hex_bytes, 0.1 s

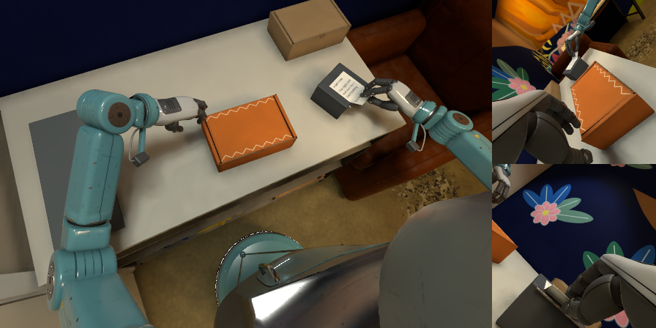R 397 612 424, -53 70 48, -52 -71 47, 0, tips 15 40 124, 22 51 125, 4 51 124. L -94 576 294, 5 98 19, -86 14 -49, 36, tips 15 -22 125, 21 -72 125, 4 -72 125. Base. Camera 1454, 8 95 32, 100 -8 0

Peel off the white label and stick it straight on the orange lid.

7F48487A5800800800FEA800800800800800800800800800800800800800800800A1C800800800800800800800800800800800800
